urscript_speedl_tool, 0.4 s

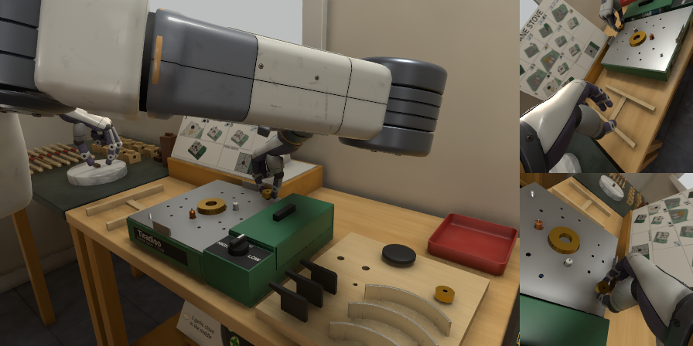R 8 320 761, -1 100 -3, -68 2 73, 11, tips 14 28 124, 15 62 125, 6 45 63, -10 43 56, -22 42 51. L -389 254 826, 0 100 0, -96 0 -27, 24, tips 15 -27 124, 24 -67 126, 6 -67 125, -10 -41 66, -21 -39 59. Base. Camera 1186, -1 34 94, 100 3 0

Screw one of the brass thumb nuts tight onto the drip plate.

speedl(in_tool([0.000, -0.001, -0.001, -0.03, 0.01, 0.53]), a=5) # right
rq_move(255) # right
set_thumb([0.000, 0.000, 0.000]) # right
set_index([0.000, 0.000, 0.000]) # right
set_middle([0.000, 0.000, 0.000]) # right
set_ring([0.000, 0.000, 0.000]) # right
set_little([0.000, 0.000, 0.000]) # right
speedl(in_tool([0.000, 0.000, 0.000, 0.00, 0.00, 0.00]), a=5) # left
rq_move(190) # left
set_thumb([0.000, 0.000, 0.000]) # left
set_index([0.000, 0.000, 0.000]) # left
set_middle([0.000, 0.000, 0.000]) # left
set_ring([0.000, 0.000, 0.000]) # left
set_little([0.000, 0.000, 0.000]) # left
set_base([0.000, 0.000, 0.000])
